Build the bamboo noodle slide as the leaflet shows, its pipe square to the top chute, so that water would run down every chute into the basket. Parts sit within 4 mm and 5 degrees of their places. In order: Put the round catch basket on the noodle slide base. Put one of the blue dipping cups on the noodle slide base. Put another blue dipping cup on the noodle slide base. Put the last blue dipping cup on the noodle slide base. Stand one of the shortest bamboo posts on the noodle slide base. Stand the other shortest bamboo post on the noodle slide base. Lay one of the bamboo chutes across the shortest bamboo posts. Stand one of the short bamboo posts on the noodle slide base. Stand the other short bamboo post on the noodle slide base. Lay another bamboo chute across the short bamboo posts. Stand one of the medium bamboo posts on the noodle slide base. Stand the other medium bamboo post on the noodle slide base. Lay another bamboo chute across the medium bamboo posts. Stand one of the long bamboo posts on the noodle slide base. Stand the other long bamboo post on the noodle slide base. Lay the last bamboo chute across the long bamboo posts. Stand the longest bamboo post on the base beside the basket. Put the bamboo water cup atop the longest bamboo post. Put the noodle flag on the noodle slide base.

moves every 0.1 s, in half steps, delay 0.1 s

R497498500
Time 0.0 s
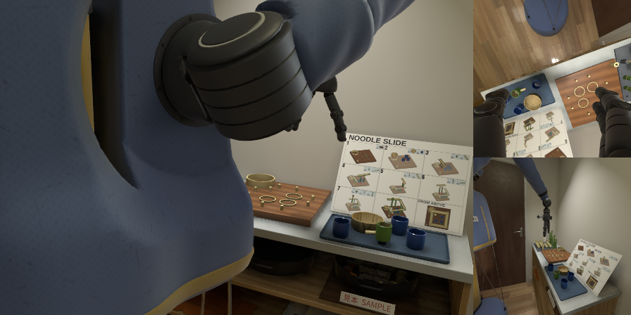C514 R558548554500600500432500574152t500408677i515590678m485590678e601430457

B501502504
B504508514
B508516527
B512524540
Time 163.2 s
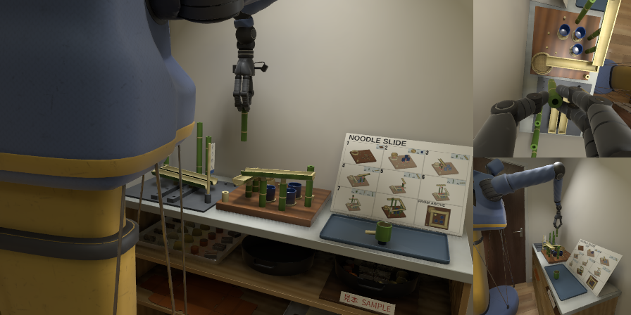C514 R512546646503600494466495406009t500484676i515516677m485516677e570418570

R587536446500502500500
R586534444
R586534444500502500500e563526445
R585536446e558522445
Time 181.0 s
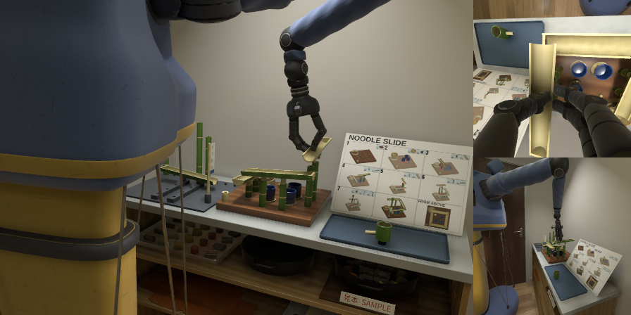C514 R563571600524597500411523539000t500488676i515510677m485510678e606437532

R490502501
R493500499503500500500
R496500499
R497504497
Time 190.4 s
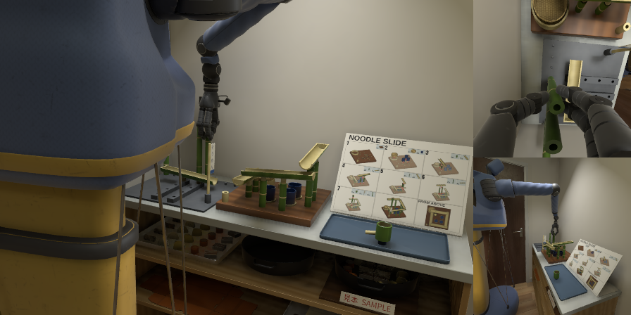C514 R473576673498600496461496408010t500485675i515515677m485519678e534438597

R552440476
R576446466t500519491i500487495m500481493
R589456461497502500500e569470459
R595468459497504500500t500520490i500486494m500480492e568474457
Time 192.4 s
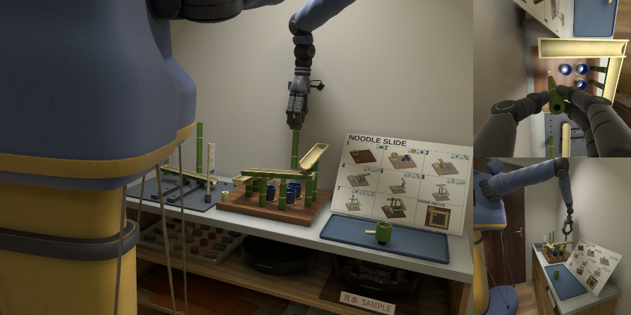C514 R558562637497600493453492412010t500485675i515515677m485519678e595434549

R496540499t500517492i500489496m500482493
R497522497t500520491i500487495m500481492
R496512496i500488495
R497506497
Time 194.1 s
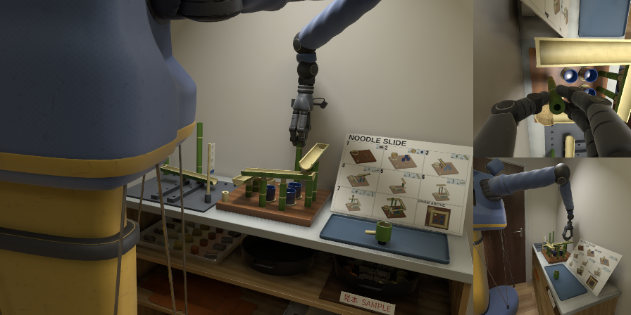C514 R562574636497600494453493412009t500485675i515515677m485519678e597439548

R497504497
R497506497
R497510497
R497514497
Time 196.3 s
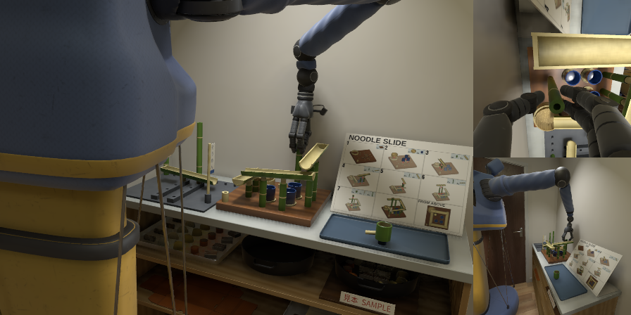C514 R562580636497600493453493412027t500474676i515524678m485525678e597444549

R494444500
R490416501
R472410509t500499500i500502501m500501500
R439424521500500503500e476468524
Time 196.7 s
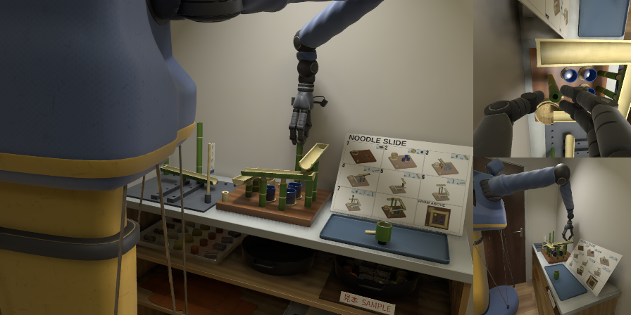C514 R561567636497600494453493412027t500474677i515524678m485524678e597437546

R411452536500500503500e461482548
R397474544501500501500e454494558
R396492543501500501500e452504560
R396494543503500503500e451504558
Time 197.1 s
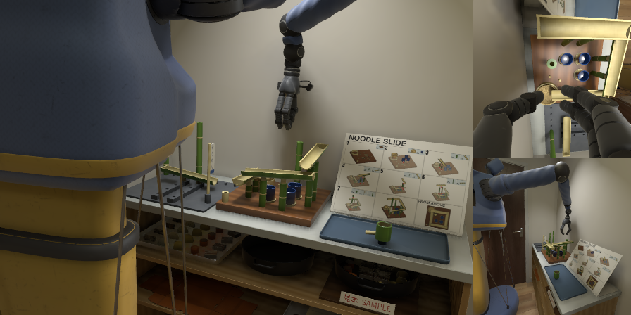C514 R542558644496600495453493412029t500473677i515525678m485525678e588434557

R397494541503502503500
R396494540503502503500
R396494540503500503500
R394494541503500503500
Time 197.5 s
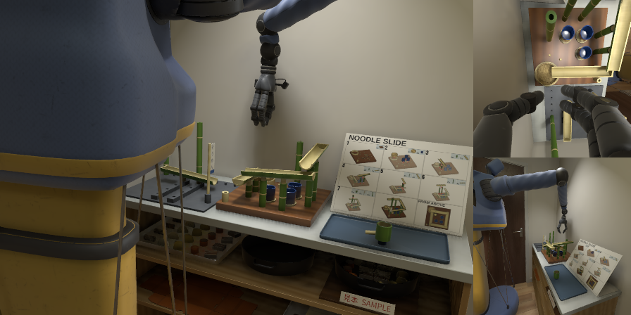C514 R520558654494600496453494412029t500473677i515525678m485525678e577435570

R396494543503500503500e441512554
R394496541504502504500e437508553
R396496540
R397494541503500503500
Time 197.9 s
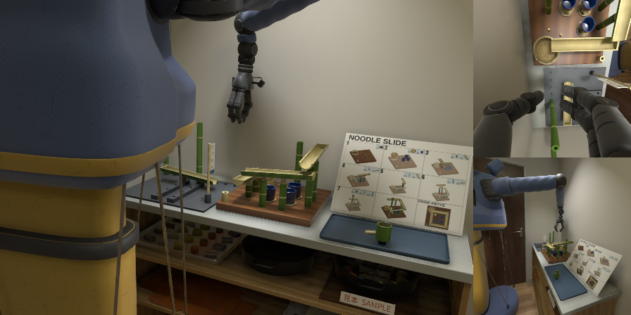C514 R498557663492600498452494412029t500473677i515525678m485525678e563436581

R396494543503500503500
R396496543504500504500
R394496541e422510544
R397494541503500503500
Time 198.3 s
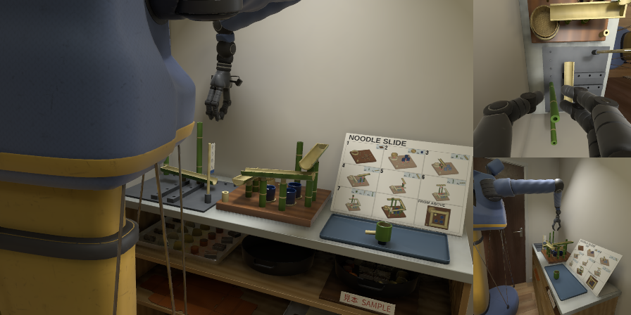C514 R476557673489599499452494412029t500473677i515525678m485525678e547438591

R394494541503502503500
R394494541504502504500
R394494541
R397496541504500501500
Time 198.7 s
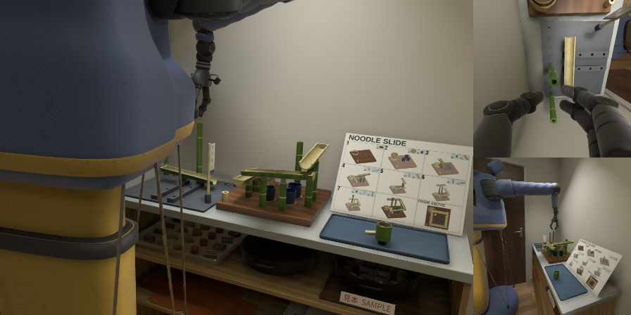C514 R454556682487599501452494413029t500473677i515525678m485525678e528441600

R394498541504500501500e398516532
R398502540506500503500e400516527
R411518533
R431544524503502503500
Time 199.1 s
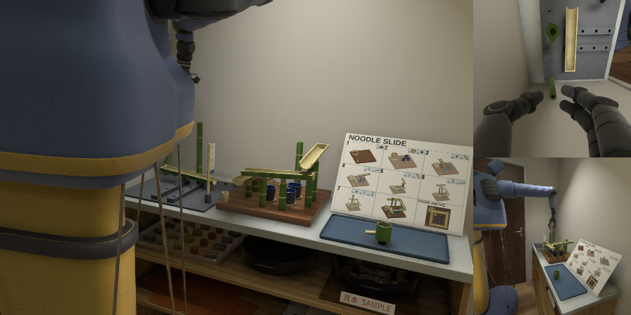C514 R432557692486599503452495412029t500473677i515525678m485525678e508444606

R460556514
R484552507
R497536500
R500522497
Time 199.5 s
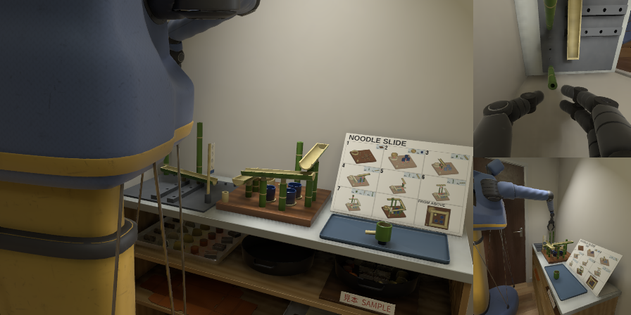C514 R425568695485599503451495413029t500473677i515525678m485525678e501452607

R499512496
R499508496
hold
hold
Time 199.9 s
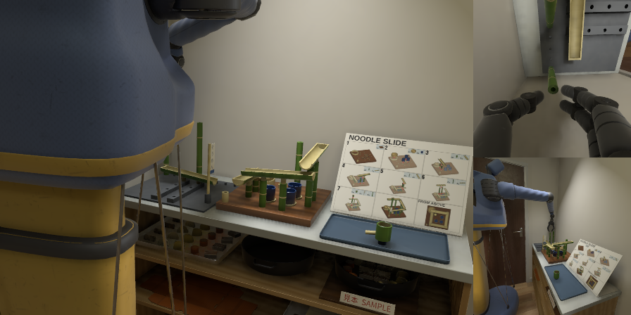C514 R425571695485599503451496413029t500473677i515525678m485525678e502453607

hold
R497510497
R497524497
R497538497
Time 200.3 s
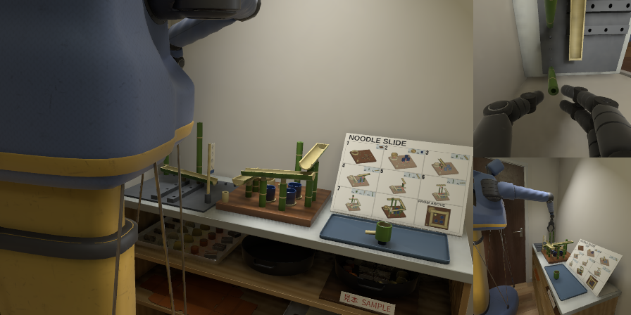C514 R425574694485599503451496413029t500473677i515525678m485525678e502455608

R499546499
R497548497
R497542497
R499530499
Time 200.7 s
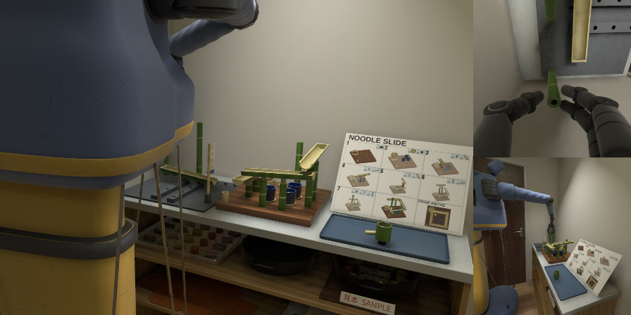C514 R424584695485599503451495413029t500473677i515525678m485525678e500462608

R500520497
R499508499
hold
hold
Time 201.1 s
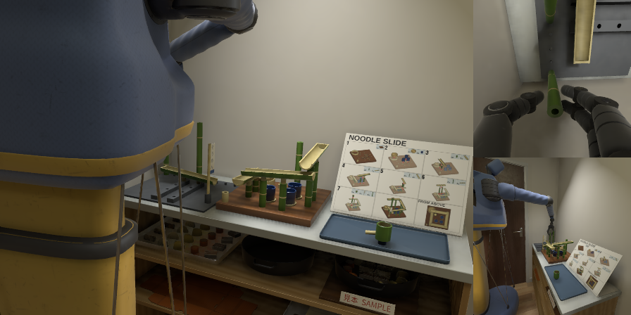C514 R425587695485599503451496413029t500473677i515525678m485525678e500464608

Rt500505500i500495500m500496500
Rt500506500i500494500m500495500
Rt500506500i500494500m500495500
Rt500505500i500494500m500495500
Rt500501500i500498500m500499500
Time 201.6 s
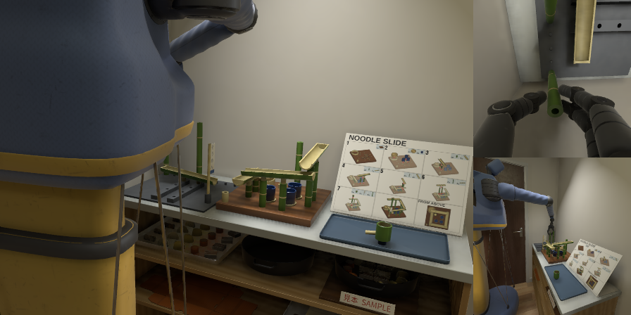C514 R425587695485599504451496413017t500480677i515519679m485520678e500464608

Rt500506498i500495498m500496499
R497496497t500511495i500492496m500492497
R497490497t500506497i500496498m500496498
R499480499t500505498i500496499m500496499
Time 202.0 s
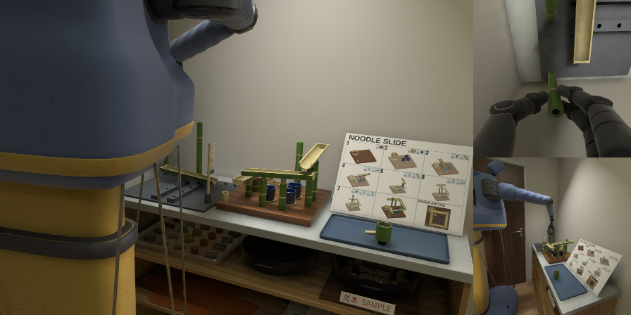C514 R424586694485599504451496413011t500483676i515517677m485517677e500464608

R499474499t500506498i500494499m500496499
R497472497t500508497i500493498m500494498
R499474496
R497478497t500508497i500493497m500493498
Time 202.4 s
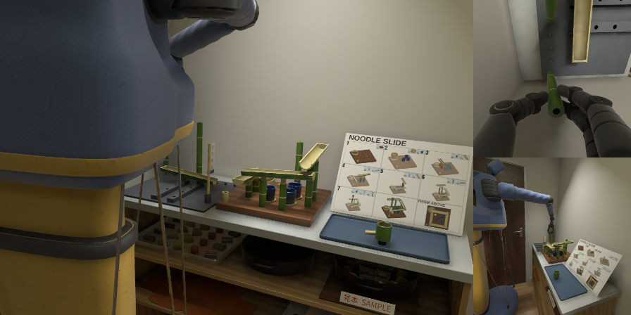C514 R425581695485599504451496413011t500483676i515516678m485517677e501460608

R497486497m500494498
hold
hold
Ri500494498
R499494499t500510497i500492498m500493498
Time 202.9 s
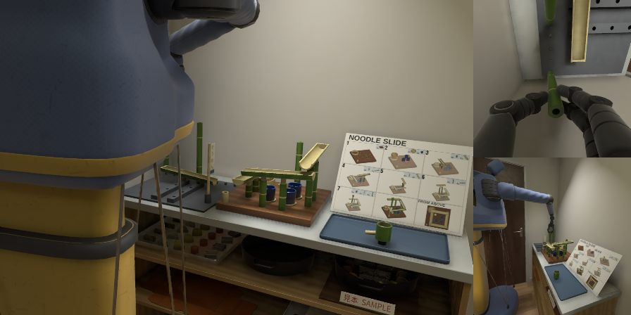C514 R425580694485599504451496413011t500483676i515516678m485517677e501459608

R499480499t500515494i500488496m500489496e490486501
R499460496t500516493i500486495m500488495e497478500
R506434489t500516493m500487495e514466497
R520418477e530454493
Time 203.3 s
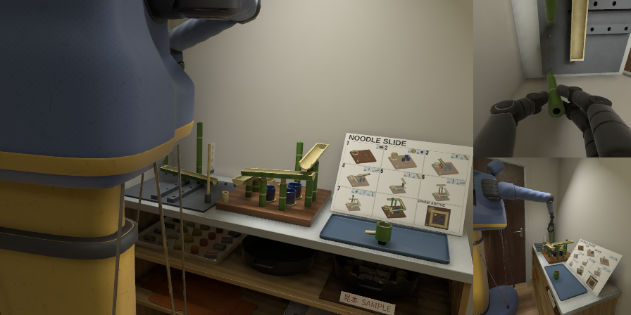C514 R425572694485599504451496413009t500484676i515516678m485516677e504454607

R541418462e559448486
R562440443t500518492i500485494m500486495e583458478
R576460435497498500500t500519491i500484493m500485494
R582480429
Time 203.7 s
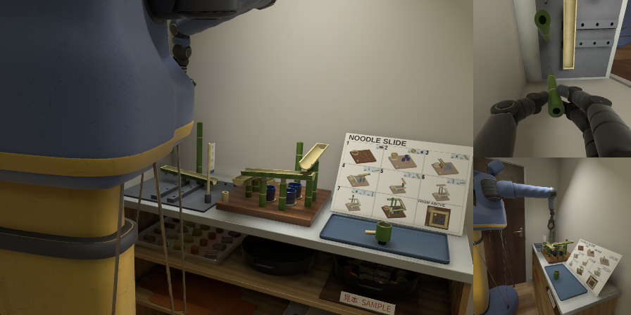C514 R437559684485599504452496413009t500484676i515516678m485516677e522443602

R583492425
R583494425t500518492
R582494429
R586492433e586490456
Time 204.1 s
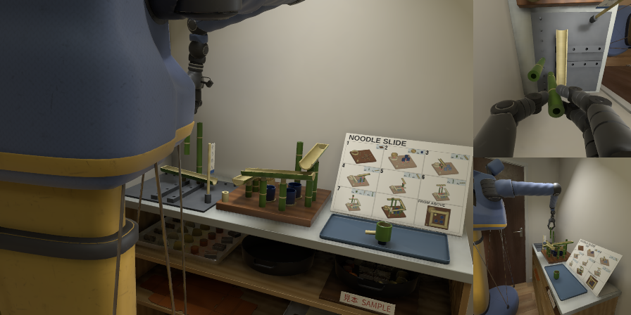C514 R455557668485599504452496412009t500484676i515516678m485516677e545441593

R592492436496500499500
R592492442
R597494447
R599492454497498500500e578496445
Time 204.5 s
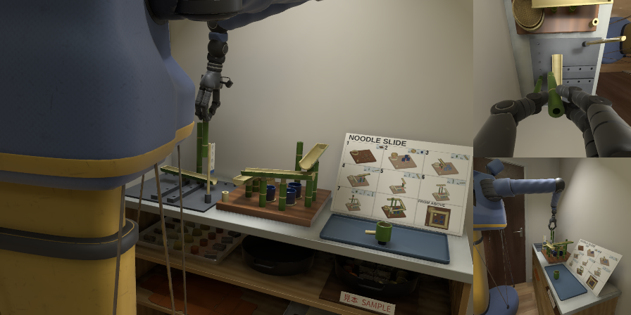C514 R476556656485599503452495412009t500484676i515516678m485516677e564439581

R602492460e568492446
R602492466e563490445
R603492473e559498446
R606490478499500499500e556500446
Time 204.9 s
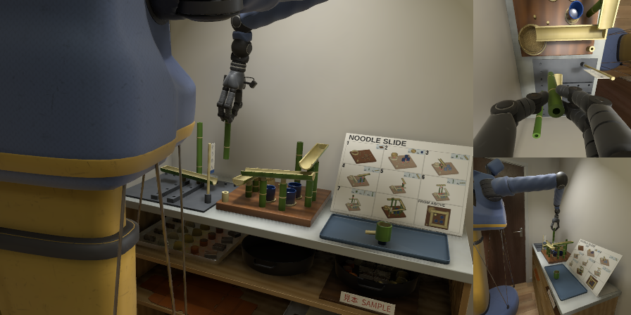C514 R499555649485599502453495412009t500484676i515516678m485516677e579437568

R607490483e552502447
R606492487499500499500e545500452
R605494488e539498455
R603496487499498499500
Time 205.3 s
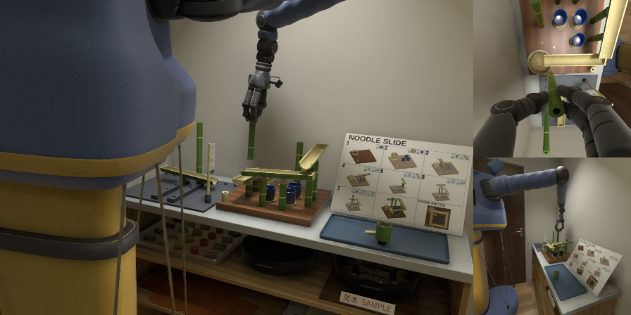C514 R522554646485599501453494412009t500484676i515516678m485516677e590436556

R599508488
R588526488
R558554493
R524570496e500536508
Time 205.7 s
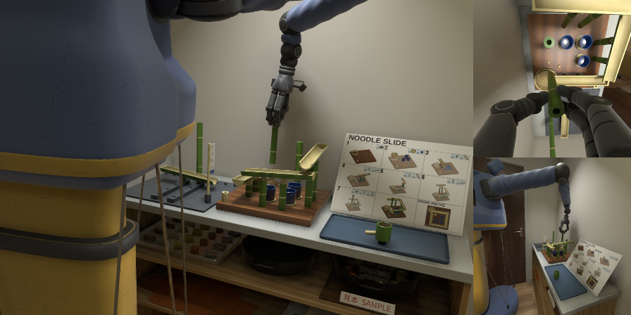C514 R541560644485599500454493412009t500484676i515516678m485516677e596440549

R506566497
R499544499500500497500
R494526497
R496514496
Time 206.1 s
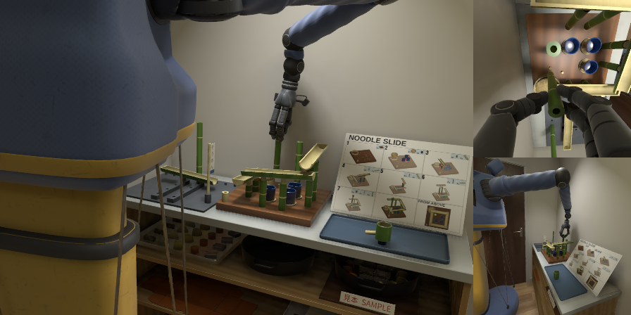C514 R542572644486599500453493412009t500484676i515516678m485516677e595445551

R497506497
R499502499
hold
R496498499
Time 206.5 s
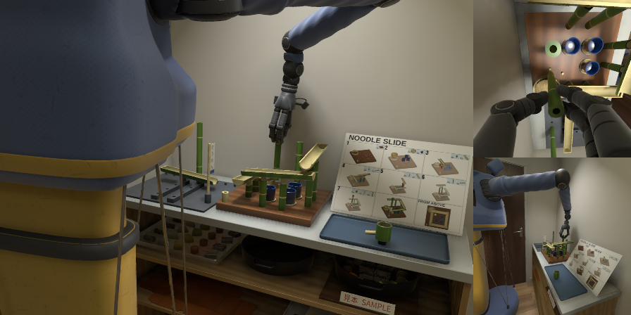C514 R542573644486599500453494412009t500484676i515516678m485516677e595445551

hold
hold
R506500494
R514504491
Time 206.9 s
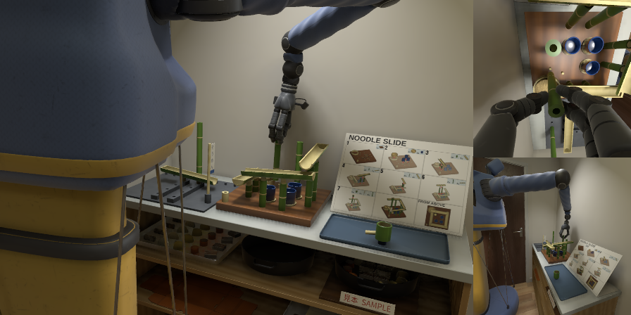C514 R542573644487599500453494412009t500484676i515516678m485516677e596446551

R516504490
R511504491
R506502494
R503500497
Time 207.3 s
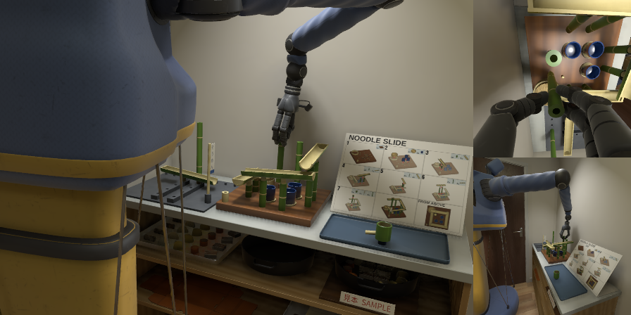C514 R545575642486599500453494412009t500484676i515516678m485516677e597446549

R500500497
R499504496
R497506497
R497508500
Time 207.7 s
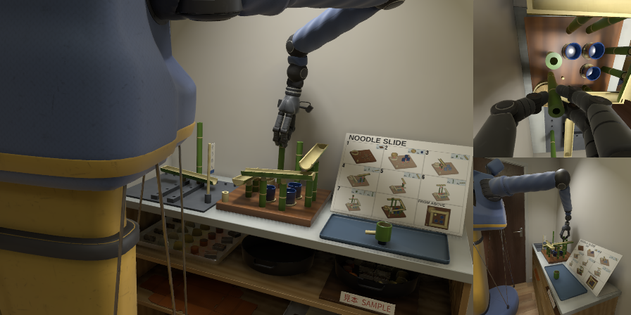C514 R546576642487599500453494412009t500484676i515516678m485516677e597447549

R497510500
R499512499
R497514497
R497514497
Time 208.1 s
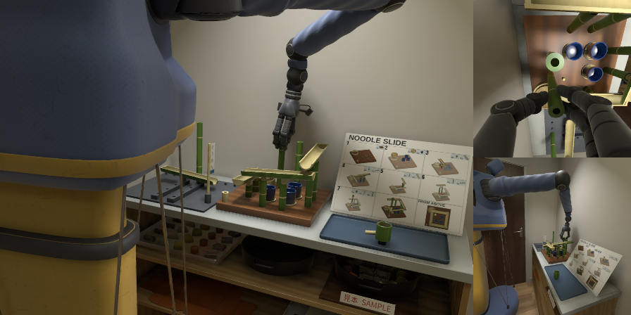C514 R546580642486599500453493412009t500484676i515516678m485516677e597449550

R496508499
hold
R499498499
hold
